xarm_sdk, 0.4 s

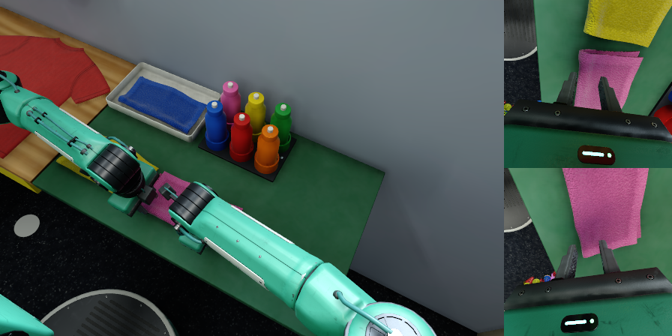R 444 -226 60, 13 2 -99, 99 0 13, 35. L 444 -51 59, 15 1 -99, 99 0 15, 36. Base. Camera 223 -423 841, 47 21 -86, 47 -88 4
right.set_servo_cartesian([443.8, -226.1, 60.3, 172.2, -1.2, 90.1])
right.set_gripper_position(273)
left.set_servo_cartesian([443.9, -51.4, 59.0, 171.7, -0.3, 89.9])
left.set_gripper_position(275)
base.move(0.0, 0.0, 0.0)

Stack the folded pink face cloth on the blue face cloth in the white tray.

right.set_servo_cartesian([443.5, -226.0, 52.1, 172.8, -1.2, 89.6])
left.set_servo_cartesian([443.0, -52.1, 51.3, 171.9, -0.1, 89.9])
